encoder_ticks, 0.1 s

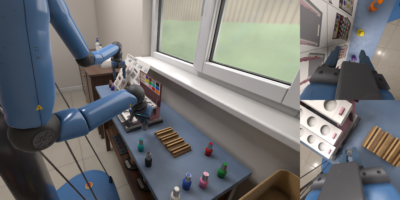R joints -22 -16 109 11 -65 -22, 397 -45 90, 37 33 -87, 67 -74 0, 17. L joints 40 20 80 6 -105 -128, 448 493 133, 0 -14 -99, -100 0 0, 64. Torso joints 737. Base. Camera 112 -607 535, 43 78 -46, 88 -47 3
1795,1864,3293,2171,1304,1798,17,2503,2279,2957,2121,851,586,64,737,0,0,2048

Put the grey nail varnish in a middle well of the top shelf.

1784,1871,3381,2156,1214,1834,0,2503,2280,2956,2121,851,586,64,737,0,0,2048
